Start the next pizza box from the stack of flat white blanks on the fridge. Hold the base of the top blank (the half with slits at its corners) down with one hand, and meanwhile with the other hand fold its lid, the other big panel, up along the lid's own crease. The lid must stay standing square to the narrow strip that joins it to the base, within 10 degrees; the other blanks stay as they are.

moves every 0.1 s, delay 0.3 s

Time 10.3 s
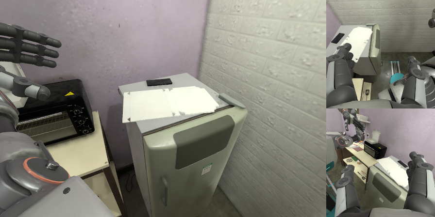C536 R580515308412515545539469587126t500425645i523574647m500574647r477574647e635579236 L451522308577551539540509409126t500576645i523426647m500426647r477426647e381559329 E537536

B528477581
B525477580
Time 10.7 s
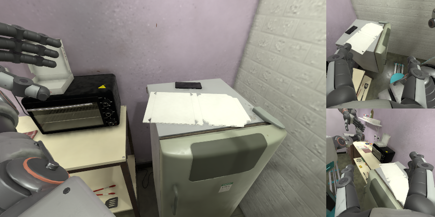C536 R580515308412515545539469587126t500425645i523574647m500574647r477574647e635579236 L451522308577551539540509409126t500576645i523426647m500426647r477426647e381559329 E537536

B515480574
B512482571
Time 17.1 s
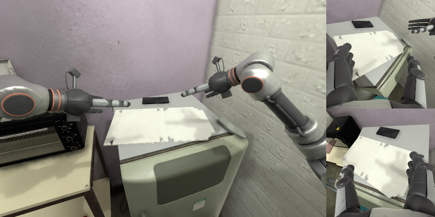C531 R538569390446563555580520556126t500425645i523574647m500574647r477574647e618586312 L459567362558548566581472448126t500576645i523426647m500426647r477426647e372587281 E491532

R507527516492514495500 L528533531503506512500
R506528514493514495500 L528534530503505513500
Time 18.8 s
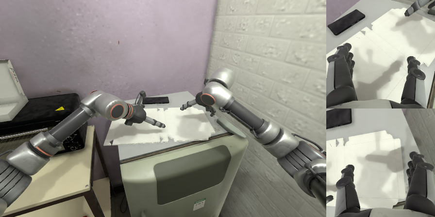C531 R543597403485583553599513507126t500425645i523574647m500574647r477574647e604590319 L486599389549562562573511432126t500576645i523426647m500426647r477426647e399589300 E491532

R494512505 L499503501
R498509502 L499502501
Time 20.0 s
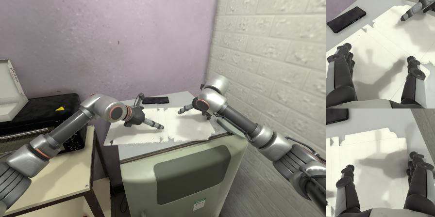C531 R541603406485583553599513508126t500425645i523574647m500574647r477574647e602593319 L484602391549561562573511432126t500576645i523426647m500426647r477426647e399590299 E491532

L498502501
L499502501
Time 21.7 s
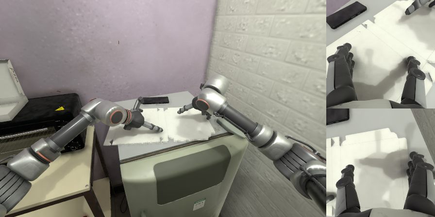C531 R540603406484583553599513509126t500425645i523574647m500574647r477574646e602593319 L483607392548562563574511433126t500576645i523426647m500426647r477426647e398592298 E491532

R503503501
R503503501r500499501
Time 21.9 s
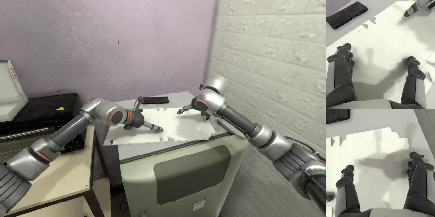C531 R540604406484583553599513509126t500425645i523574647m500574647r477575646e602593319 L483607392547561563574511434126t500576645i523426647m500426647r477426647e399592299 E491532

hold
R502503501
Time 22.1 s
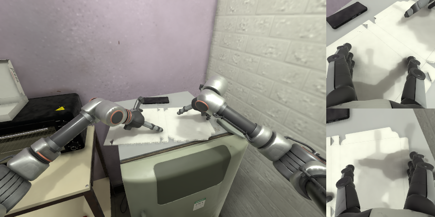C531 R540604406485583553599512509126t500425645i523574647m500574647r477574646e602593319 L483607392547561563574511434126t500576645i523426647m500426647r477426647e399592299 E491532

hold
R502503501
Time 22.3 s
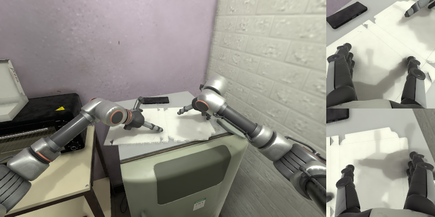C531 R541604406485583553599512509126t500425645i523574647m500574647r477573647e603593319 L483607392547561563574511434126t500576645i523426647m500426647r477426647e399592299 E491532

Rr500501499
R502503501
hold
R502503501r500503499
hold
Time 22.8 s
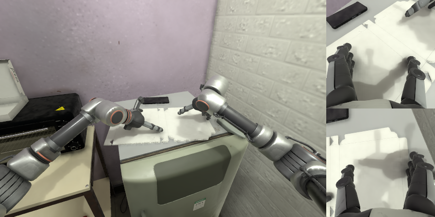C531 R541604406485583553599512509126t500425645i523574647m500574647r477572647e603593319 L483607392547561563574511434126t500576645i523426647m500426647r477426647e399592299 E491532

R502503501
hold
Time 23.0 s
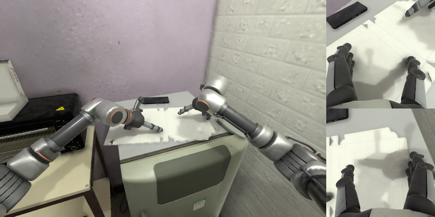C531 R541604406485583553599512509126t500425645i523574647m500574647r477572647e603593319 L483607392547561563574511434126t500576645i523426647m500426647r477426647e399592299 E491532

Rr500504498 L501502501
R502503501 L501503501
R501502501r500505498 L500505501
R499501500 L500505501
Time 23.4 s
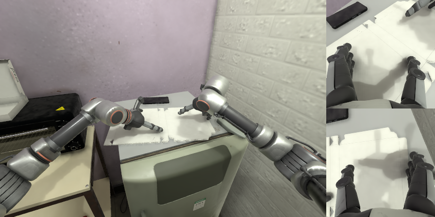C531 R541604406485583553599512509126t500425645i523574647m500574647r477572647e603593319 L483607392547561563574511434126t500576645i523426647m500426647r477426647e399592299 E491532

Rr500505498 L500505501
R499501501
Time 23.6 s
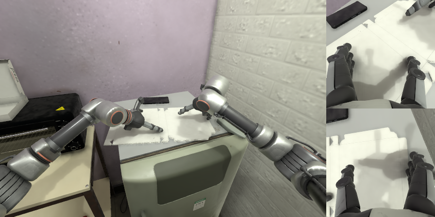C531 R541604406485583553599512509126t500425645i523574647m500574647r477573647e603593319 L483607392548561563574511434126t500576645i523426647m500426647r477426646e399592299 E491532

hold
hold
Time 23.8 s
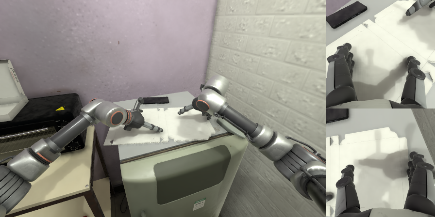C531 R541604406484583553599513509126t500425645i523574647m500574647r477576646e603593319 L483607392548561563574511434126t500576645i523426647m500426647r477425646e398592299 E491532

Rr500501500
Rr500500501 Lr500501501
R501502502r500499501 L500505501
Lr500502501
Rr500499501
R500502503r500499500
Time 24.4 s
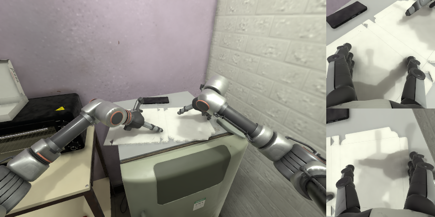C531 R541604406484583553599513509126t500424645i523574647m500574647r477576646e603593319 L483607392548561563574511434126t500575645i523426647m500426647r477425647e398592299 E491532

Rr500498500
Rr500498500
R498502501
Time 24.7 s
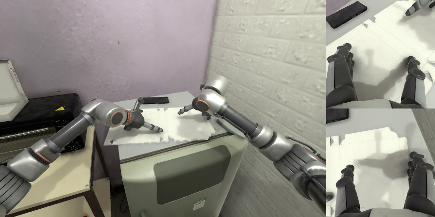C531 R541604407485583553599513509126t500424645i523574647m500574647r477576646e602593320 L483607392548561563574511434126t500575645i523426647m500426647r477425647e398592299 E491532

R495502501r500498501 L500506501r500503500
R494501501 L500507501
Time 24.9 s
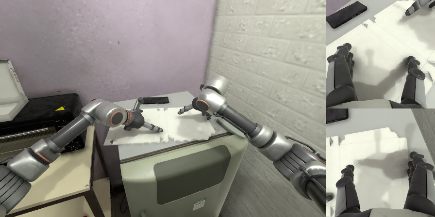C531 R541604407485583553599513509126t500424645i523574647m500574647r477575646e602593320 L483607392548561563574511434126t500575645i523426647m500426647r477425647e398592299 E491532

Rr500496502
Rr500495502 Lr500503501
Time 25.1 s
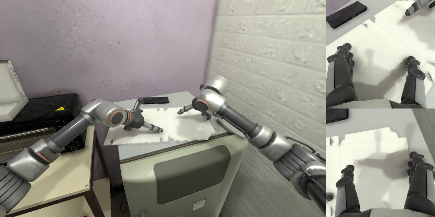C531 R540604406485583553599513509126t500424645i523574647m500574647r477576645e602593320 L483607392548561563574511434126t500575645i523426647m500426647r477425646e398592299 E491532

Rr500495502 Lr500504502
Rr500494502
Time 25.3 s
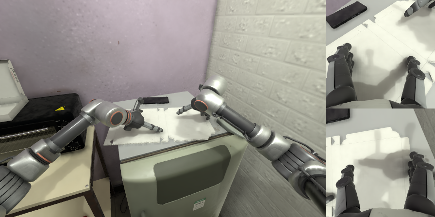C531 R539604406485583553599513509126t500424645i523574647m500574647r477577645e601593320 L483607392548561563574511434126t500576645i523426647m500426647r477425645e398592299 E491532

R499502502500500499500 Lt500501500
R497503502500500498500r500494503
R496503501500500498500 Lr500505502
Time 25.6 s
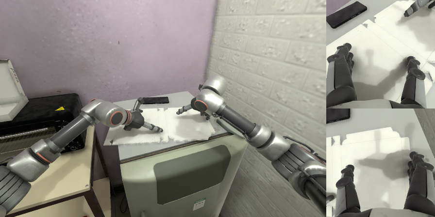C531 R539604406485583553599513509126t500424645i523574647m500574647r477576646e601593320 L483607392548561563574511434126t500575645i523426647m500426647r477425646e398593299 E491532

Rr500493503
Rr500492503
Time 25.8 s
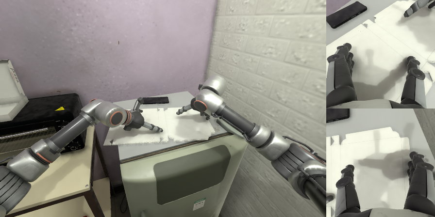C531 R539604406486583553599511509126t500424645i523574647m500574647r477576646e601593320 L483607392548561563574511434126t500575645i523426647m500426647r477425646e398593299 E491532

Rr500491503 Lt500501499r500505502
Lr500505503
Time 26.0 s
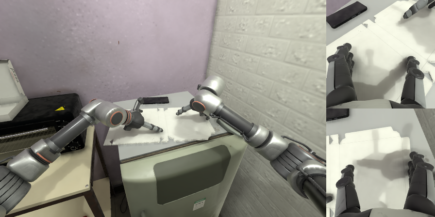C531 R539604406487584553599509509126t500424645i523574647m500574647r477577646e600593321 L483607392548561563574511434126t500576645i523426647m500426647r477425646e398592299 E491532

R498500502r500491503
R499498502r500490504
R500495502 Lr500506502
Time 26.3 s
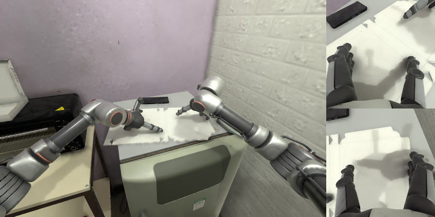C531 R539604406487584553599509509126t500424645i523574647m500574647r477576646e600593321 L483607392548561563574511434126t500576645i523426647m500426647r477425646e398592299 E491532

R500492502500500502500r500490504
R500490502501500503500r500490503
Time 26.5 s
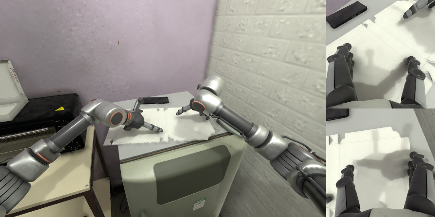C531 R539604406487584553599509509126t500424645i523574647m500574647r477576646e600593321 L483607392548561563574511434126t500576645i523426647m500426647r477425647e398592299 E491532

R499489502501500504500
R499491501 Lr500506502
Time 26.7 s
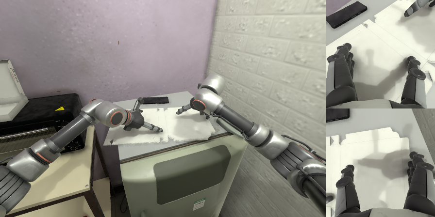C531 R539602406487583553599510509126t500424645i523574647m500574647r477575647e600592321 L483607392547561563574511434126t500576645i523426647m500426647r477425647e398592299 E491532

hold
hold
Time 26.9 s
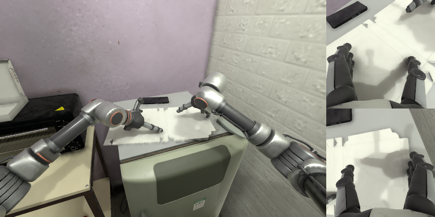C531 R539600406485583554599512509126t500424645i523574647m500574647r477574647e601592321 L483607392547561563574511434126t500576645i523426647m500426647r477425647e398592299 E491532

hold
R497486502501501502500e500492503
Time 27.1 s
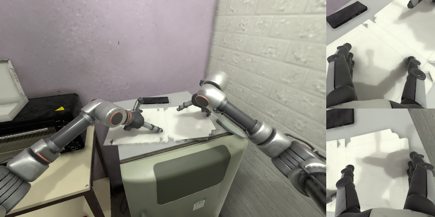C531 R539598406484583554599513509126t500424645i523574647m500574647r477574647e601591321 L483607392547561563574511434126t500576645i523426647m500426647r477425646e398592299 E491532

R495471501 Lt500499500e503505499
R492466500502500502500 Lr500507502
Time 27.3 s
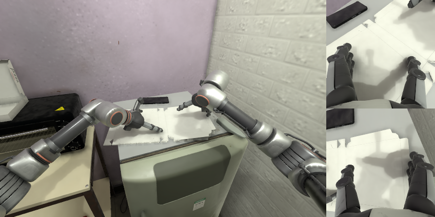C531 R539598406484583554599513509126t500424645i523574647m500574647r477574646e601591321 L483607392547561563574511434126t500576645i523426647m500426647r477425646e398592299 E491532

R490467500502500502500
R488469500502500502500
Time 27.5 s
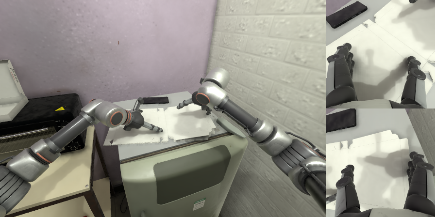C531 R539592406484582555599514509126t500424645i523574647m500574647r477574647e600588322 L483608392547561563574511434126t500576645i523426647m500426647r477425646e398593298 E491532

R487472501501501502500 Lt500500501
R491483501501501502500
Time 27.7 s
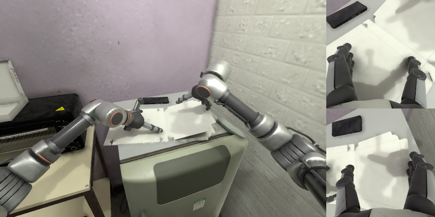C531 R537585406483581557598515509126t500424645i523574647m500574647r477573647e599585324 L483608392548561563574511434126t500576644i523426647m500426647r477425646e399593298 E491532

R496495501 Lr500508503
hold
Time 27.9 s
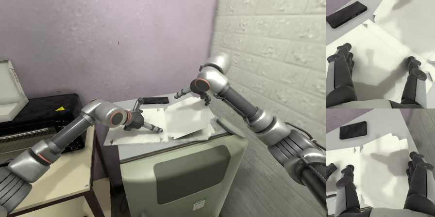C531 R534578406482580558598516509126t500424645i523574647m500574647r477573647e596582326 L483608392548561563574511434126t500576644i523426647m500426647r477425646e398593298 E491532

Rr500493503
R498499502
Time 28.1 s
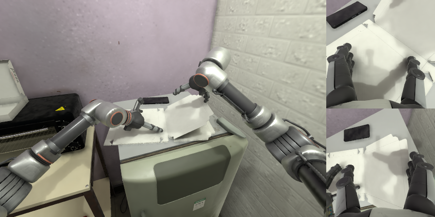C531 R534577406482579558598516509126t500424645i523574647m500574647r477573647e596582326 L483608392548561563574511434126t500576645i523426647m500426647r477426646e399593298 E491532

R493490501500500501500
R487480500501500502500 Lr500508503
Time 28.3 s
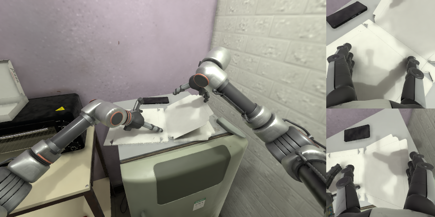C531 R534577406482579558598516509126t500424645i523574647m500574647r477573647e596582326 L483608392548561563574511434126t500576645i523426647m500426647r477426646e398593298 E491532

R482476500502500502500r500494502e489486507
R481476500502500502500 Lt500499499
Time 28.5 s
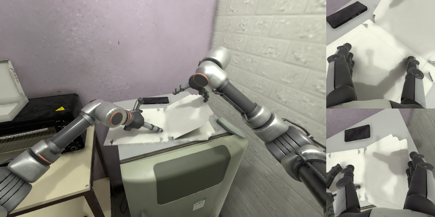C531 R533575405482579558598516509126t500424645i523574647m500574647r477572648e594581327 L483607392548561563574511434126t500576645i523426647m500426647r477426646e398593298 E491532

R480478500502500502500r500495501
R478479500501501502500
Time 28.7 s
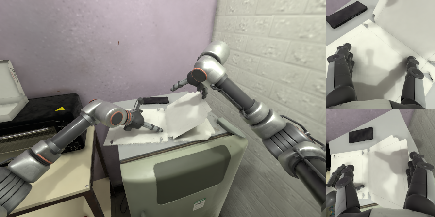C531 R529569405481578559598517509126t500424645i523574647m500574647r477573647e592577329 L483607392548561563574511434126t500576645i523426647m500426647r477426646e399593298 E491532

R477481499501501502500r500496501 Lr500508504
R478484499502500502500r500497501 Lr500509504
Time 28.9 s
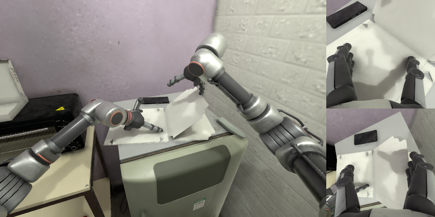C531 R525563405480577561598518509126t500424645i523574647m500574647r477572648e588574330 L483607392548561563574511434126t500576645i523426647m500426647r477425646e399593299 E491532

R486491500 Lt500499501
Rr500498501
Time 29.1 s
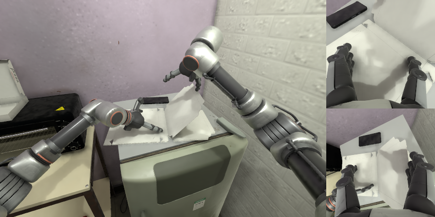C531 R520559404480576561598519508126t500424645i523574647m500574647r477571647e584571332 L483607392548561563574511434126t500576644i523426647m500426647r477425646e399593298 E491532

hold
Rr500499500
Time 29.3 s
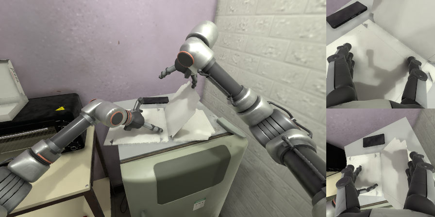C531 R516556404479575562598520509126t500424645i523574647m500574647r477572647e581570333 L483607392547561564574511434126t500576644i523426647m500426647r477426647e399593299 E491532

R499500502
R490495501501500501500r500499500 Lt500498501
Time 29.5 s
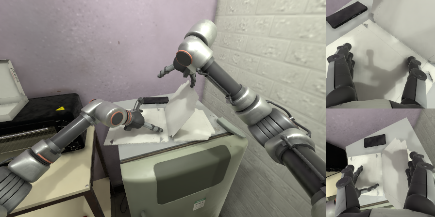C531 R516556404479575562598520509126t500424645i523574647m500574647r477572647e581570332 L483607392547561564574511434126t500576644i523426647m500426647r477426647e399593299 E491532

R480489500501501502500 Lr500508502
R471486499501501502500r500500501e479488504
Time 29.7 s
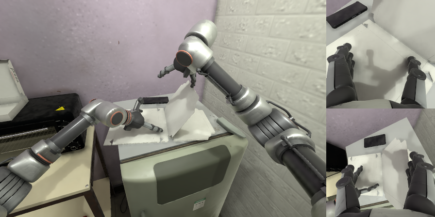C531 R516556404479575562598520509126t500424645i523574647m500574647r477572647e581570333 L483607392547561564574511434126t500576644i523426647m500426647r477426647e399593299 E491532

R465485498502500502500e477485504 Lr500509502
R462487497503500502500r500499500
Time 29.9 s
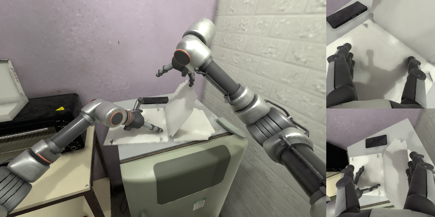C531 R512553403478574563597521509126t500424645i523574647m500574647r477572647e577568333 L483607392547561563574511434126t500576645i523426647m500426647r477426647e398593299 E491532

R462490497503501502500r500499500
R461494498502501502500 Lt500498502
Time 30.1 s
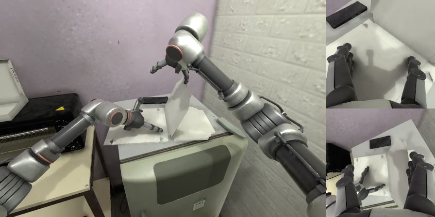C531 R504549402477573564597522509126t500424645i523574647m500574647r477574647e573565334 L483607392548561563574511434126t500576645i523426647m500426647r477426646e399593299 E491532

R460497497502501502500
R460501497502501502500e474495498
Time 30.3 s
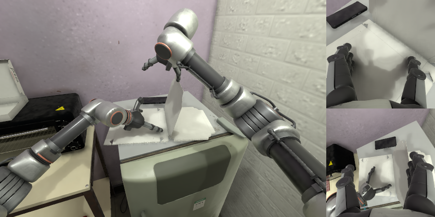C531 R498547402477572566597523509126t500424645i523574647m500574647r477573647e569564334 L483607392548561563574511434126t500576644i523426647m500426647r477426646e399593299 E491532

R461504498503501501500 Lt500498501r500508503
R462508498r500501500 Lt500498500
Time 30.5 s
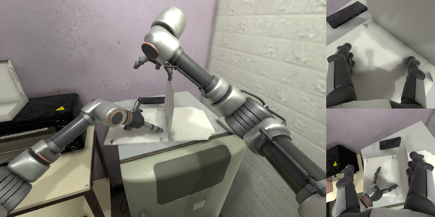C531 R487546401476570567597524508126t500424645i523574647m500574647r477573647e559561334 L483607392547561564574511434126t500576645i523426647m500426647r477426646e399593298 E491532

R462511498
R468512499
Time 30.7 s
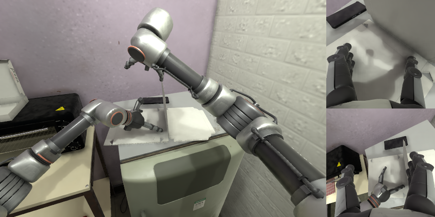C531 R478547400477569569597525508126t500424645i523574647m500574647r477573647e553561334 L483608392547561564574511434126t500576646i523426647m500426647r477426646e399593298 E491532

R476511500 Lt500498500r500509504
R487507501 Lt500498500
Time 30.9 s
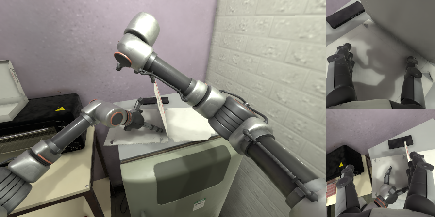C531 R470549399477568569597525508126t500424645i523574647m500574647r477574647e546561333 L483608392548561563574511434126t500576645i523426647m500426647r477426646e399593298 E491532

R499502501r500500499
R512496502e513497503
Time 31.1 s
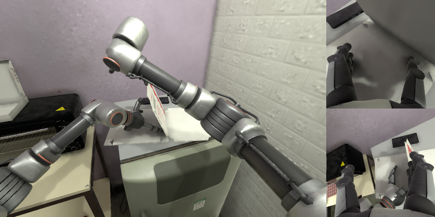C531 R465551399477568569597525508126t500424645i523574647m500574647r477574647e544561332 L483608392548561563574511434126t500576645i523426647m500426647r477426646e399593298 E491532

R524492504
R532490506r500501500
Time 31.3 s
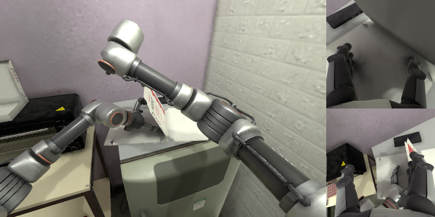C531 R463552398477568569597525508126t500424645i523574647m500574647r477574647e541561331 L483608392548561563574511434126t500576644i523426647m500426647r477426647e399593298 E491532

R536491506 Lt500497501
R536494505498499500500
